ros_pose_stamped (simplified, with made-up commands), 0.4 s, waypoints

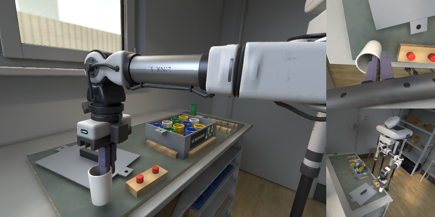R 667 375 94, 0 4 -100, -3 -100 -4, 5. Base. Camera 423 621 315, 40 -89 -22, -91 -42 4
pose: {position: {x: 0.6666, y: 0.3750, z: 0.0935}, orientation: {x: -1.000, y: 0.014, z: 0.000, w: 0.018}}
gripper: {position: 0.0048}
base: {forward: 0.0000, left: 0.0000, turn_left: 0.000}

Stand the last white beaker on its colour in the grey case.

pose: {position: {x: 0.6559, y: 0.3243, z: 0.1611}, orientation: {x: -0.999, y: -0.026, z: 0.002, w: 0.020}}
gripper: {position: 0.0000}
